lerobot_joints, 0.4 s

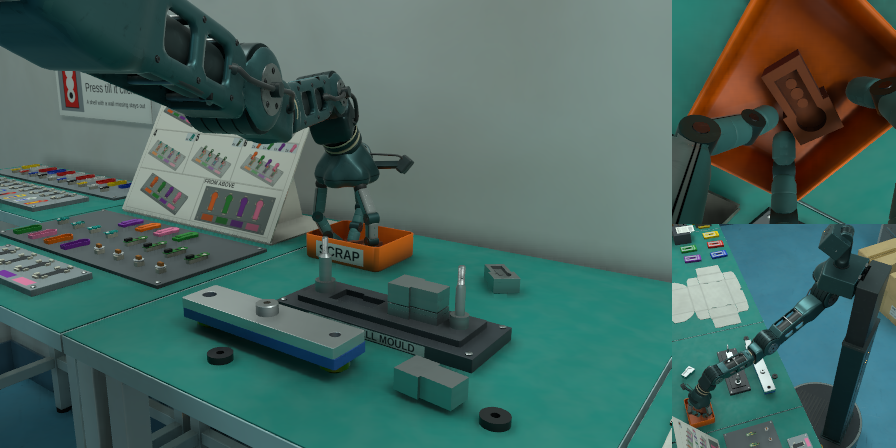R joints -65 64 28 -11 -52 -165, 378 592 27, 3 2 -100, -60 -80 -3, 42, tips 0 -14 152, 51 29 152, -13 7 152. Torso joints 560. Base. Camera 246 -392 313, 11 96 -25, 99 -11 0
{"j1.pos": -64.9, "j2.pos": 64.5, "j3.pos": 28.0, "j4.pos": -10.8, "j5.pos": -51.7, "j6.pos": -164.6, "grip.pos": 28, "thumb_x.pos": 0.0, "thumb_y.pos": -14.1, "thumb_z.pos": 152.1, "index_x.pos": 50.9, "index_y.pos": 29.4, "index_z.pos": 151.7, "middle_x.pos": -12.8, "middle_y.pos": 7.4, "middle_z.pos": 152.3, "t1.pos": 560.3, "forward.pos": 0.0, "left.pos": 0.0, "turn_left.pos": 0.0}

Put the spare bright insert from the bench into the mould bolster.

{"j1.pos": -64.9, "j2.pos": 64.0, "j3.pos": 30.3, "j4.pos": -10.5, "j5.pos": -53.4, "j6.pos": -165.0, "grip.pos": 26, "thumb_x.pos": 0.0, "thumb_y.pos": -14.2, "thumb_z.pos": 152.1, "index_x.pos": 46.6, "index_y.pos": 26.6, "index_z.pos": 152.7, "middle_x.pos": -11.8, "middle_y.pos": 7.4, "middle_z.pos": 152.3, "t1.pos": 560.3, "forward.pos": 0.0, "left.pos": 0.0, "turn_left.pos": 0.0}
